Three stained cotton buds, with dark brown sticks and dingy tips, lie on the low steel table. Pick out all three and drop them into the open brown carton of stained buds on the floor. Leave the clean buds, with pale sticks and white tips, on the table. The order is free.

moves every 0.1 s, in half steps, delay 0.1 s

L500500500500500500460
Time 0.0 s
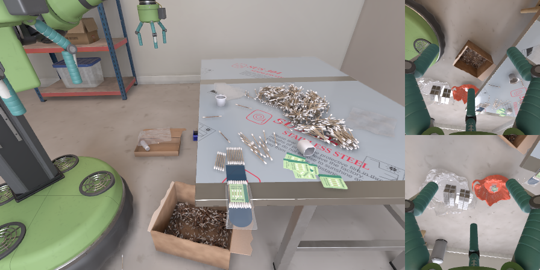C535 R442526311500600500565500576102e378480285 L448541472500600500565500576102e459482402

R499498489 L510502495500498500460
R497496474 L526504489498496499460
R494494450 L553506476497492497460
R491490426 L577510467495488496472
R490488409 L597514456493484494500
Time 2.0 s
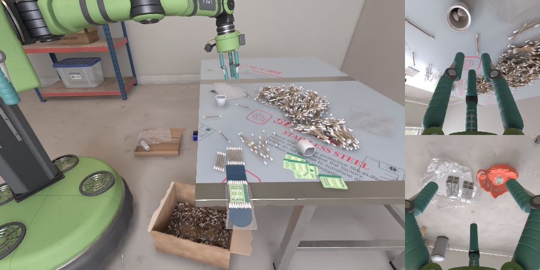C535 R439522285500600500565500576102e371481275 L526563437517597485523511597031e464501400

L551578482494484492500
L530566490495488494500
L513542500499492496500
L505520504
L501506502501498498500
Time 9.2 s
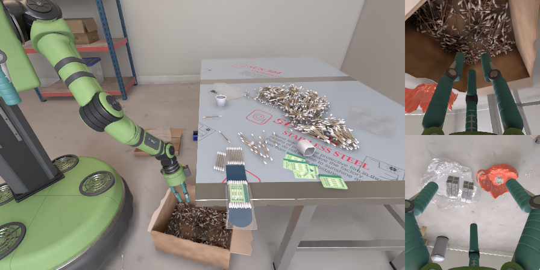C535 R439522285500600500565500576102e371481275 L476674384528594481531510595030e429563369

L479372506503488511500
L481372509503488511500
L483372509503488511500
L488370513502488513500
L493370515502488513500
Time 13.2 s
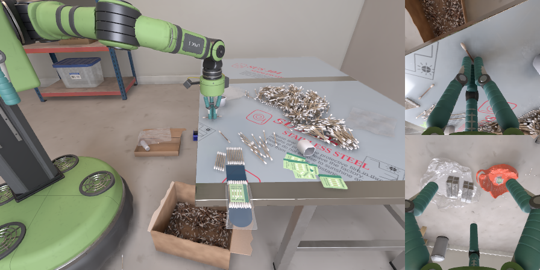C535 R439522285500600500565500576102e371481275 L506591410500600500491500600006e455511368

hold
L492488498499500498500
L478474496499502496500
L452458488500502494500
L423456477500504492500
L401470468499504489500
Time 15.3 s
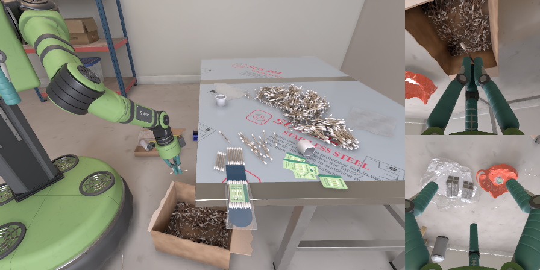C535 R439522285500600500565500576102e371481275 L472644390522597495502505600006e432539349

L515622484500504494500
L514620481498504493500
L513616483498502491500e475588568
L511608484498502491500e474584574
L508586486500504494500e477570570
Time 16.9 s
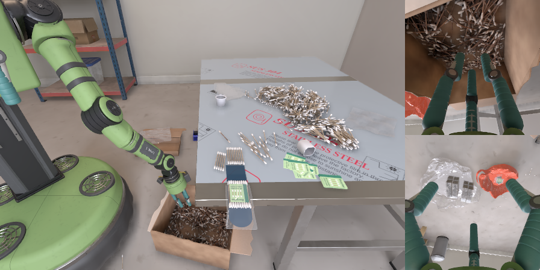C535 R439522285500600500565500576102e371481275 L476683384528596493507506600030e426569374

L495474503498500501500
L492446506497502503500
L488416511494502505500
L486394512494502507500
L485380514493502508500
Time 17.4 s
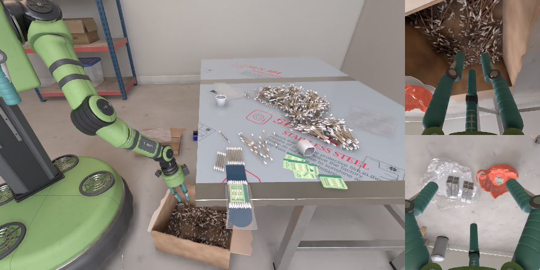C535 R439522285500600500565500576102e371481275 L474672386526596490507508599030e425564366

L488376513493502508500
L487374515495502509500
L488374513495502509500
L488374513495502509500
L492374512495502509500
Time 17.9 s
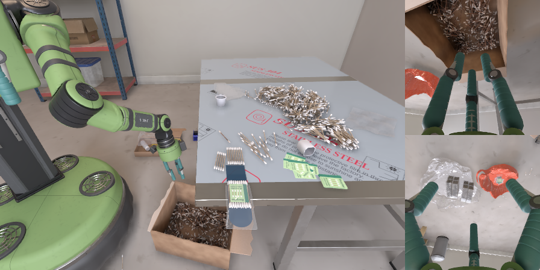C535 R439522285500600500565500576102e371481276 L472646389521597486508512599030e427549351

L497374511495502509500
L504374507498502508500e536406484
L509374505498502508500
L520376502500502508500
L529378500502502509500
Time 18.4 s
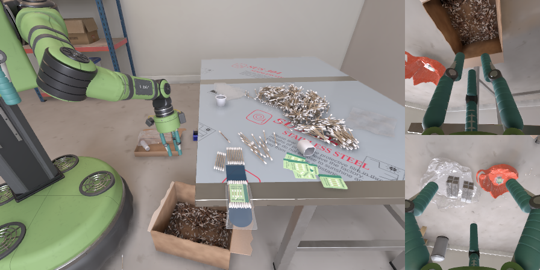C535 R439522285500600500565500576102e371481275 L472614391515597483509516598030e432530346

L543382496502502509500
L555386491503502509500
L569398485506502508500
L585414480508502509500
L600434474508500507500
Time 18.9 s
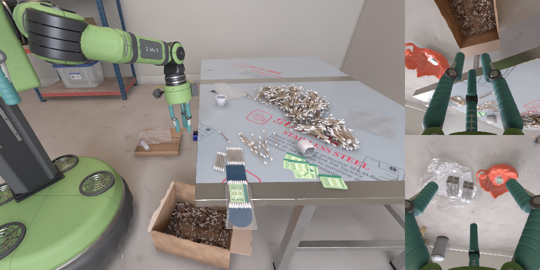C535 R439522285500600500565500576102e371481275 L484588389509599486509513599030e436512345

L610456468510500507500
L613480465512500508500
L611502464514502508500
L595518470515502507500
L570528477511500503500
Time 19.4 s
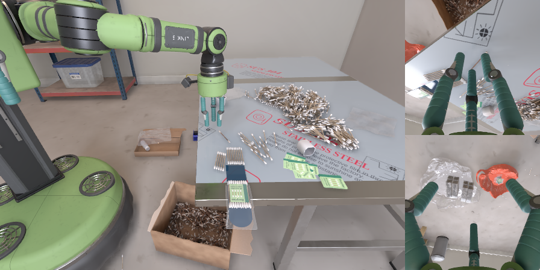C535 R439522285500600500565500576102e371481275 L506580382502600494509506599030e445510353

L540524485508500502500
L519516493
L505506497
hold
hold
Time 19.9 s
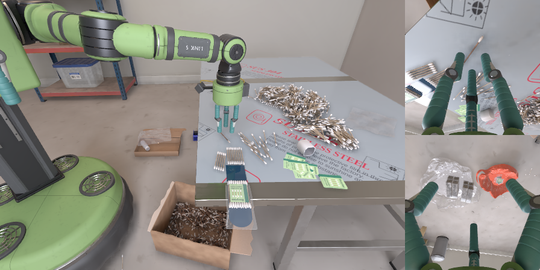C535 R439522285500600500565500576102e371481275 L516584379499600501510500600030e450515360

hold
L500516500
L500528500
L500534500
L500528500
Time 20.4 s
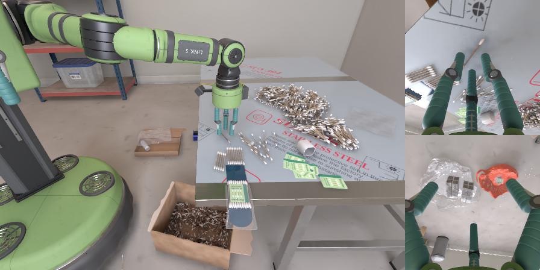C535 R439522285500600500565500576102e371481275 L516587379500600500510500600030e450516360

L500520500
L498514499
L500508500
hold
hold
L500506500500500500490
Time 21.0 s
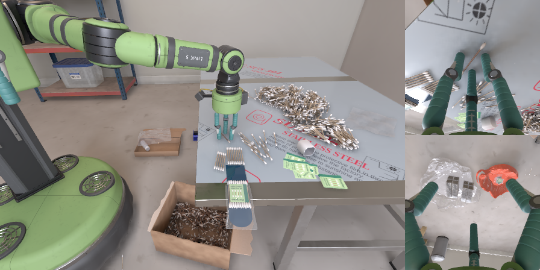C535 R438522285500600500565500576102e371481275 L516591379500600500510500600030e450519361

L500506500500500500490
L500506500500500500490
L500504500500500500479
hold
hold
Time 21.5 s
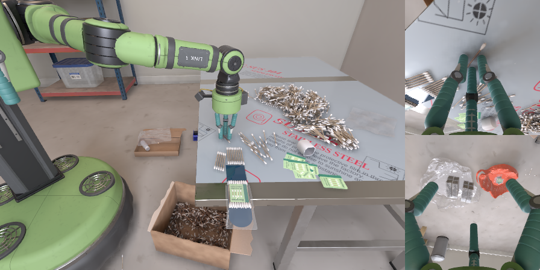C535 R439522285500600500565500576102e371481275 L516591379500600500510500600010e450519361

hold
hold
L491488502496500499500
L478472504492502498500
L450456508487502494500
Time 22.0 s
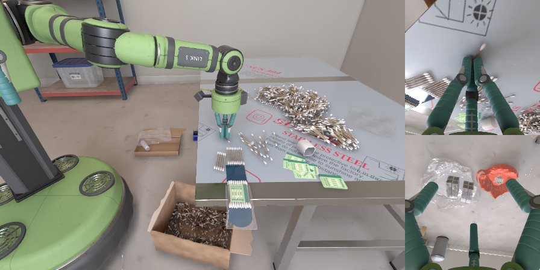C535 R439522285500600500565500576102e371481275 L515590379500600499510501600006e450518360

L421454512483504493500
L394468518483504493500
L385488520483504493500
L384518519485504493500
L390544517488504492500
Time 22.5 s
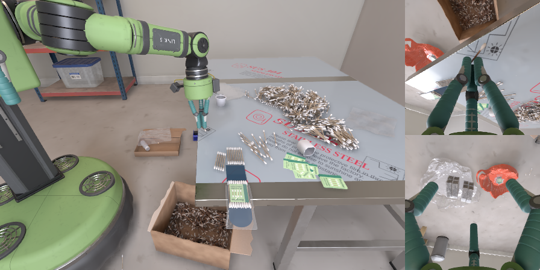C535 R439522285500600500565500576102e371481276 L495583383507599486513513598006e440509349

L404574515492504493500
L419594511492504491500
L439608507494504492500
L453616505495504490500
L468622501498502491500
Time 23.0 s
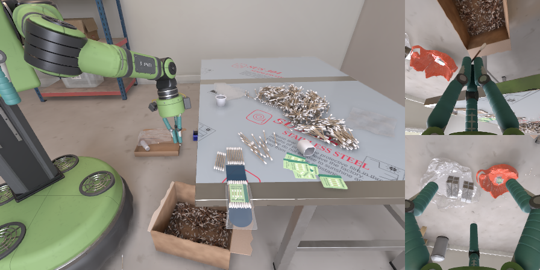C535 R439522285500600500565500576102e371481275 L475602385513597479517519597006e434517344

L477624499499502489500
L489626497499502489500
L495626496501502490500
L502626494503502490500
L506624493503502490500
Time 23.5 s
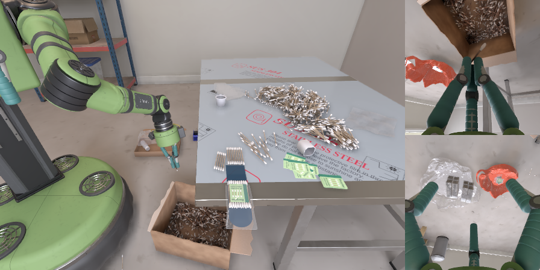C535 R439522285500600500565500576102e371481275 L471631385520595478520518596006e431536347

L511624493503502489500
L513624491503502489500
L516624490505502489500
L514624489505502491500
L514620489505502491500
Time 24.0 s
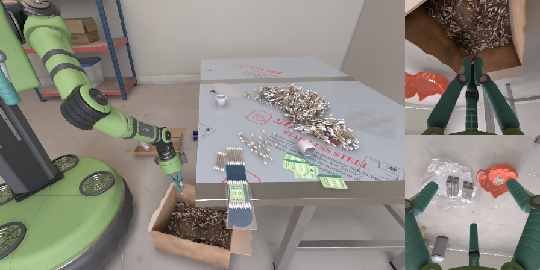C535 R439522285500600500565500576102e371481275 L474660383526594480524514596006e428554357

L514612489504502493500
L513590491504502493500
L512564493
L507534496
hold
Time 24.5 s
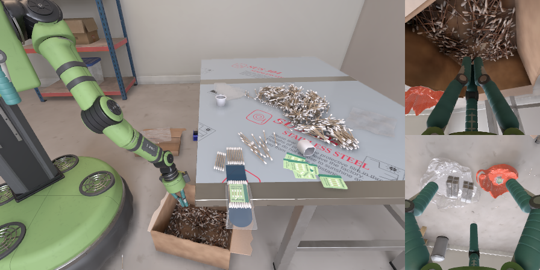C535 R439522285500600500565500576102e371481275 L476682381531593482525510596006e426568374

hold
hold
L502500499500502500540
L502500499500502500540
L502500501500500500540
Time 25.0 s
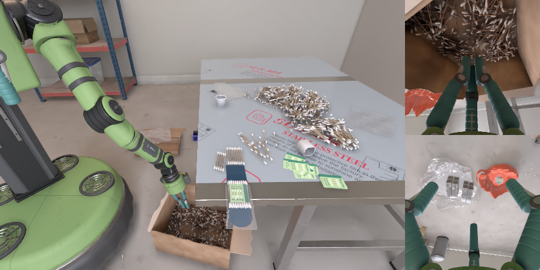C535 R439522285500600500565500576102e371481275 L477683381531593482526510596017e426569376

L499500502500500500540
L500500500500500500533
hold
hold
hold
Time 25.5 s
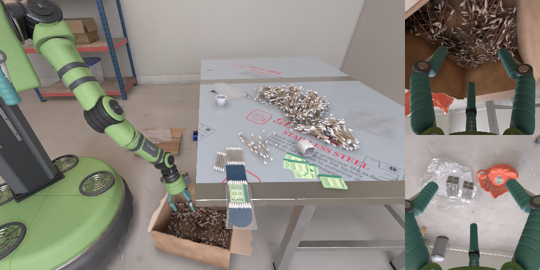C535 R439522285500600500565500576102e371481275 L477683381531593482526510596082e426569376

L498496501
L495484503
L493466502499500502500
L493438504499498504500
L492416506496498505500
L489402507496498507500
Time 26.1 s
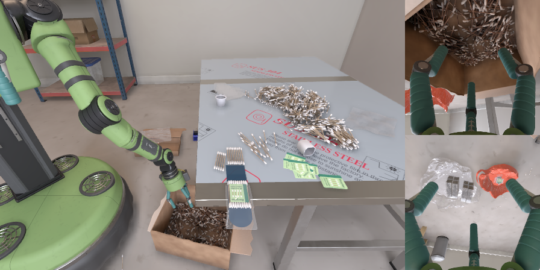C535 R439522285500600500565500576102e371481275 L476677382530594482526511596082e426566369

L489404507496498507500
L492420506
L494442505499498504500
L497470503499500504500
L498488499
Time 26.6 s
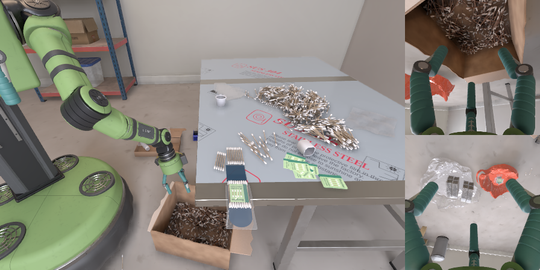C535 R439522285500600500565500576102e371481275 L474659383527594480523514596082e428554356

hold
hold
hold
hold
hold
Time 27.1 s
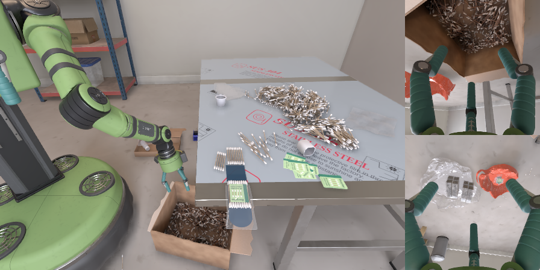C535 R439522285500600500565500576102e371481275 L473656383525595480523515596082e428553356

hold
hold
hold
hold
hold
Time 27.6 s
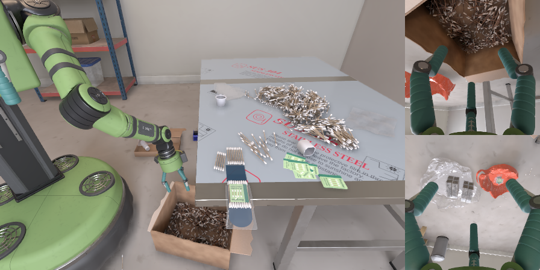C535 R439522285500600500565500576102e371481275 L473656383525595480523515596082e428553356

done
